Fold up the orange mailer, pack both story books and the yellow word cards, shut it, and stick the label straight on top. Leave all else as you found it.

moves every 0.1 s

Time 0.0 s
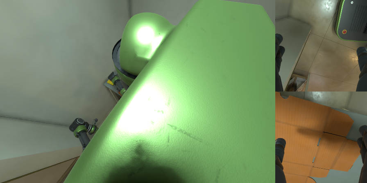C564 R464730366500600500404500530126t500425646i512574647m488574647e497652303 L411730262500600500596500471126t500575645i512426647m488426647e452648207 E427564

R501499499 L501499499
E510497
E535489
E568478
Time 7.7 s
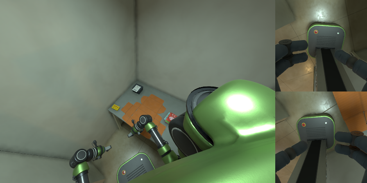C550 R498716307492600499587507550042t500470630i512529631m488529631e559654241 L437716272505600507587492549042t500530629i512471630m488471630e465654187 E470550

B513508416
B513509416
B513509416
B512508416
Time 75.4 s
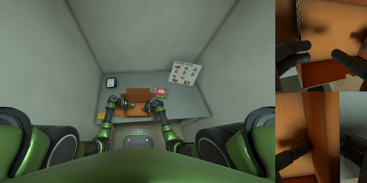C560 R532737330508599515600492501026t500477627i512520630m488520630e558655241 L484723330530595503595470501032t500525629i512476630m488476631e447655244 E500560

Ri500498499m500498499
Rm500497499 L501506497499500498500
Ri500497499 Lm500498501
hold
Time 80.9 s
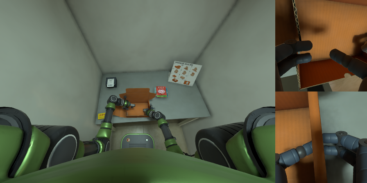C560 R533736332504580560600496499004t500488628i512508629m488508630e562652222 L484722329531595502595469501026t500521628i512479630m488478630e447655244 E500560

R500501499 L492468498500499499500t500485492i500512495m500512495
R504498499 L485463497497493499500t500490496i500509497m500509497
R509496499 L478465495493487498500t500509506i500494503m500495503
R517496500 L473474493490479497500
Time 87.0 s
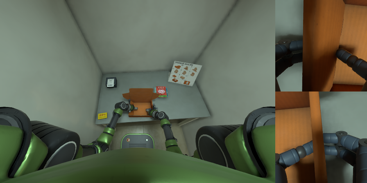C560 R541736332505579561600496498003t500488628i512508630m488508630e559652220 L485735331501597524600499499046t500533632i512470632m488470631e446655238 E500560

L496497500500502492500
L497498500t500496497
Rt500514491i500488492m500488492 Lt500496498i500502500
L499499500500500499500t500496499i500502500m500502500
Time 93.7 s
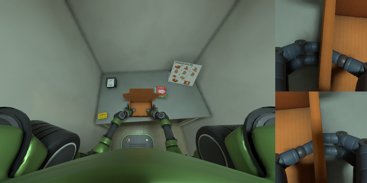C560 R541736332505578562600496498004t500488628i512508629m488508630e559652220 L481736332497580560600502501006t500514628i512491630m488492628e442653225 E500560

L501507499509497503500i500503498m500502500
L500510499506498503500t500499500i500502499
L501511498t500498498i500501500m500501501
L501512498505499502500t500497498
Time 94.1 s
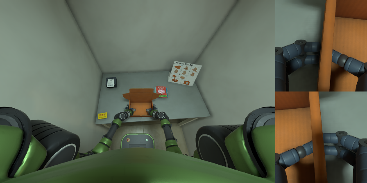C560 R541736332505578562600496498004t500488628i512508630m488508630e559652221 L481736333495579561600504503006t500515629i512492629m488492629e441653226 E500560

hold
hold
hold
R496498504503501500500 L500502502506500501500
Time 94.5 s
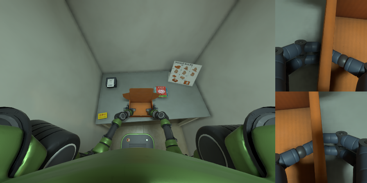C560 R541736332505579562600496498004t500488628i512508630m488508630e558652221 L481737333495580560600504503006t500515629i512492629m488492629e441653226 E500560

R492495510503502500500 L496495508504501500500
R485494523 L490493522
R480495534 L484494535
R479497537 L483497537t500498499i500503499m500502499
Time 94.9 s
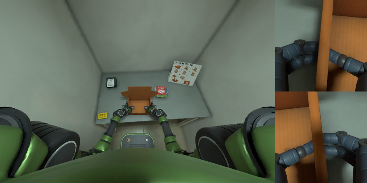C560 R537735340506578563600496496003t500488628i512508629m488508630e560653225 L477735340496578562600504502006t500514628i512490630m488490630e443654228 E500560

R482499532 L485499532t500499500
R488501520 L491502520m500504498
R494504508 L496504509
hold
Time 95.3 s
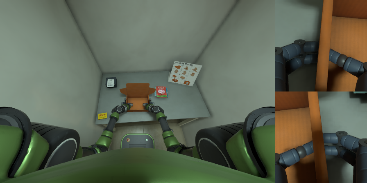C560 R533735346506577563600496496003t500488628i512508629m488509630e559654233 L474736347495578563600504503006t500514628i512490630m488490630e446654234 E500560

Rt500513492i500487491
hold
hold
Rt500507496i500493496m500493496 Li500502499m500502499
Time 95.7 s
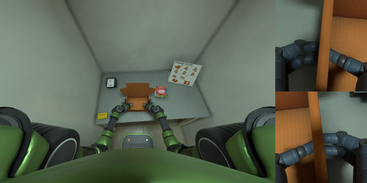C560 R533736347506578562600496496003t500488628i512508629m488508630e559654234 L474736347495578562600504503006t500514629i512490630m488491630e446655235 E500560

Rt500501500i500499500m500499500 Lt500499500i500500501m500500501
Rt500498500i500501500m500501500 Lt500502500i500498500m500498500
Rt500497500i500503500m500502500 Lt500503500i500497500m500497500
Rt500496499i500503499m500503499 Lt500505500i500496500m500496500
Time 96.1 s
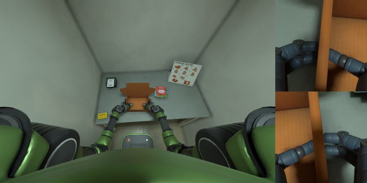C560 R533736347506578562600496496008t500485628i512511630m488511630e559654234 L474736347495578562600504503010t500516629i512488631m488488631e446655235 E500560

Rt500492500i500510500m500510500 Lt500508500i500490500m500490500
Rt500484501i500518501m500516500 Lt500516501i500483500m500483500
Rt500481506i500521504m500522504 Lt500518505i500480503m500480503
Rt500486504 Lt500513504
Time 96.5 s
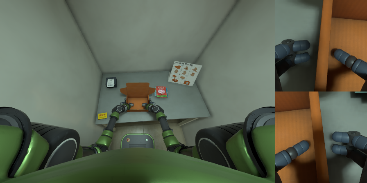C560 R533736347505578562600496496042t500469631i512528632m488528632e559654234 L474736347495578562600504502043t500532631i512471632m488471632e446655235 E500560

Rm500510503
hold
hold
R499502498502499501500 L500502498501501499500
R499502498502497503500 L500502498501503497500
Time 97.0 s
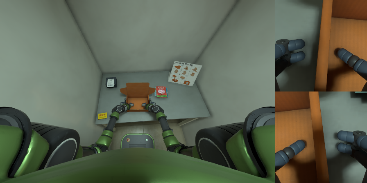C560 R533736347505578563600496497052t500465633i512534633m488534634e559654234 L474736347496578562600504502052t500535633i512466634m488466634e446655235 E500560

R500500498501497504500 L500500498501503496500
R500497498500498503500 L500497498501502497500
R500492498497499501500 L500492498497501498500
R499487497492499501500 L500487497492501499500
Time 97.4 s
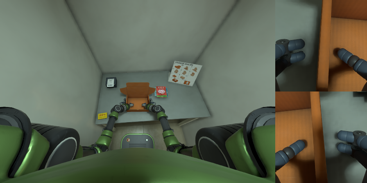C560 R533735346501579561600500499052t500465633i512534633m488534634e559654234 L474735346500580561600500499052t500535633i512466634m488466634e446655235 E500560

R499476496486500500500 L500476496486500500500
R500463493482500500500 L500463493481500500500
R501452489479500500500 L500452489479500501500
R501446483477501500500 L499446484478500501500
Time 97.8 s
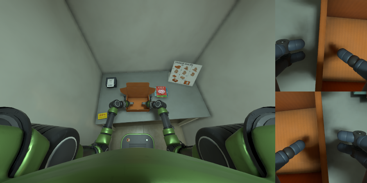C560 R532724344500589545600500500052t500465633i512534633m488534634e559655235 L474724344501590544600499499052t500535633i512466634m488466634e447655236 E500560

R502455483481501499500 L498455483481499501500
R501472488488501499500 L498472488
hold
L500497498498500500500
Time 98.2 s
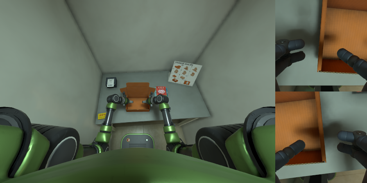C560 R533712339501596529600500499052t500465633i512534633m488534634e559655237 L474713339500596528600500500052t500535633i512466634m488466634e447655238 E500560

hold
hold
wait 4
R499500499
hold
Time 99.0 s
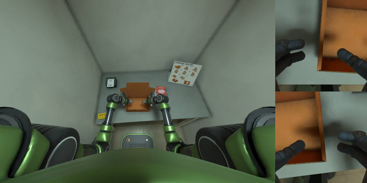C560 R533712339501596528600500499052t500465633i512534633m488534634e559655237 L474712339500596527600500500052t500535633i512466634m488466634e447655238 E500560

hold
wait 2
Lt500506505i500495505m500494505
Lt500518511i500482511m500482511
Lt500531513i500472513m500472513
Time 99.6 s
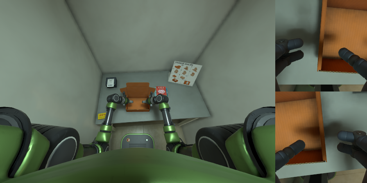C560 R532712339501596528600500499052t500465633i512534633m488534634e559655237 L474712339500596527600500500065t500542638i512460639m488460639e447655238 E500560

Lt500532508i500468508m500468508
Lt500521503i500480503m500480503
Lt500511499i500490500m500490500
Li500495500m500495500
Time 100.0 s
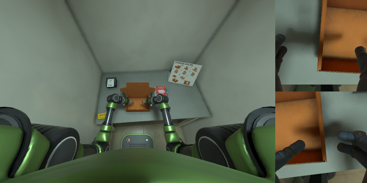C560 R532712339501596528600500499052t500465633i512534633m488534634e559655237 L474712339500596527600500500126t500573646i512429647m488429647e447655238 E500560

hold
Li500498500
Rt500494505i500506505m500505505 Lt500501500
Rt500482512i500518512m500518512
Rt500469513i500528513m500528513
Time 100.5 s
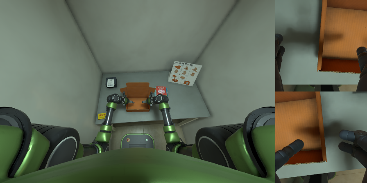C560 R532712339501596528600500499065t500458638i512540639m488540639e559655237 L474712339500596527600500500126t500575645i512426647m488426647e447655238 E500560

Rt500468508i500532508m500532508
Rt500479503i500520503m500520503
Rt500490500i500510501m500511500
Rt500496499i500505499m500505499
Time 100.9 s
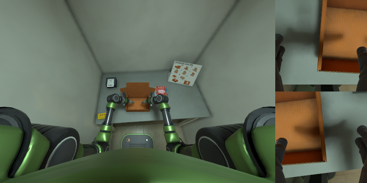C560 R532712339501596528600500499126t500427646i512571647m488572647e559655237 L474712339500596527600500500126t500575645i512426647m488426647e447655238 E500560

hold
Ri500502499 B500499501
Rt500499500m500501500 B500492507
B500478520
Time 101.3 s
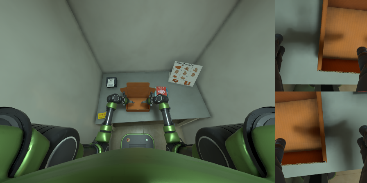C560 R533712339501596528600499499126t500425645i512573646m488574646e559655237 L475713339501596527600500500126t500575645i512426647m488426647e448655239 E500560

B501463533
B501453542
B502447547
B502447547
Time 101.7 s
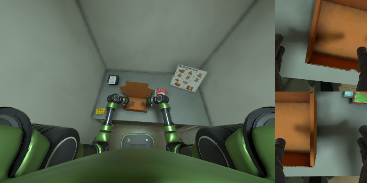C560 R533712339500596529600500499126t500425645i512573646m488574647e555655237 L474712340500596528600500500126t500575645i512426647m488426647e444655240 E500560

B502452543
B501462534
R496499500 B500476522
hold
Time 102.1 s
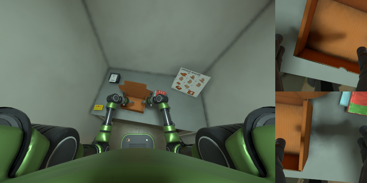C560 R531713339500596528600500499126t500425645i512573646m488574647e556655237 L472712339500596527600501500126t500575645i512426647m488426647e444655238 E500560

hold
hold
hold
hold
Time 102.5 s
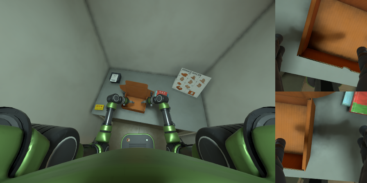C560 R533712339501596528600499499126t500425645i512573646m488574647e560655237 L475713339500596527600500500126t500575645i512426647m488426647e448655238 E500560

hold
hold
hold
hold
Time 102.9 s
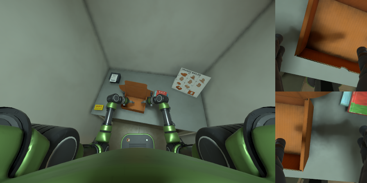C560 R532712339500596528600500499126t500425645i512573646m488574647e558655237 L474712339500596527600500500126t500575645i512426647m488426647e446655238 E500560

R500499498 L498500497
R510498492499501500500 L497499489
R523496484497503500500 L496499478
R537493474496504501500 L493499465
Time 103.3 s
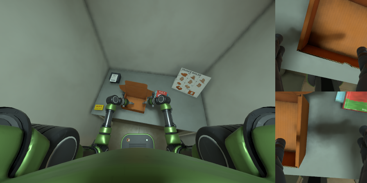C560 R538712336501596526600500497126t500425645i512573646m488574647e559655235 L473712335500596527600500500126t500575645i512426647m488426647e447655235 E500560

R546491468495505501500 L491500457
R550491464494506501500 L491500457
R550492466493506500500 L492500465
R544495479493506500500 L495500478
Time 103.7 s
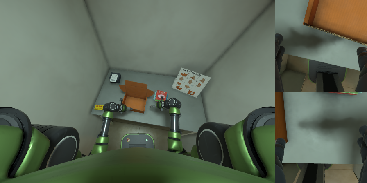C560 R555709325501598520600501490126t500425645i512573646m488574647e555654228 L470712322500596528600500500126t500575645i512426647m488426647e446652222 E500560

R537499498493506500500
R527505523493506500500
R519509544493506500500
R512512557493506500500 L500500500
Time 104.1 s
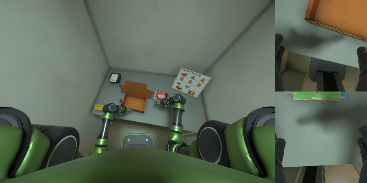C560 R564711333501599511599501483126t500425645i512573646m488574647e556655238 L469712320500596528600500500126t500575645i512426647m488426647e446652219 E500560

R509512561493506501500
R509512561494506501500
R509512560494506501500
R507510553495505500500
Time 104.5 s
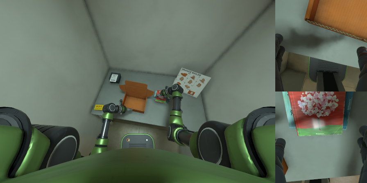C560 R567716354500600503597500476126t500425645i512573646m488574647e562653262 L469712320500596527600500500126t500575645i512426647m488426647e446652219 E500560

R506508542496504500500
R503504525498503500500
R502501511
R500499502
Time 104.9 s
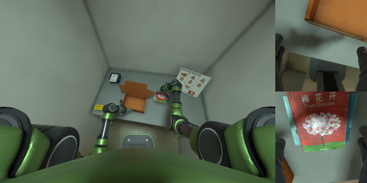C560 R568718363500600499596500473126t500425645i512573646m488574647e565649275 L469712320500596527600500500126t500575645i512426647m488426647e446652218 E500560

hold
hold
hold
hold
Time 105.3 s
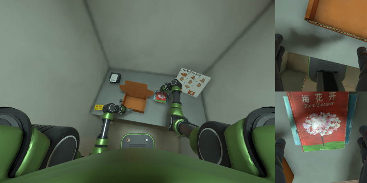C560 R568717363500600500596500473126t500425645i512573646m488574647e565649275 L469712320500596527600500500126t500575645i512426647m488426647e446652219 E500560

L499500500
hold
hold
hold
R500508501
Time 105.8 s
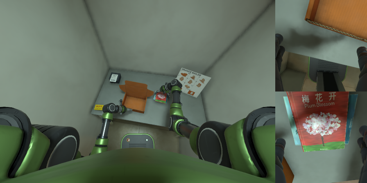C560 R568718363500600500596500473126t500425645i512573646m488574647e565649275 L469713320500596527600500500126t500575645i512426647m488426647e446652219 E500560

R500517502
R500522502
R500522501
R500519500
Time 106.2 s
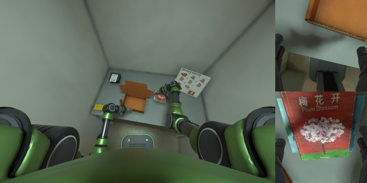C560 R568725364500600500596500473126t500425645i512573646m488574647e566648277 L469713320500596527600500500126t500575645i512426647m488426647e446652219 E500560

R500515499
R500509499
R499504499
R495501501
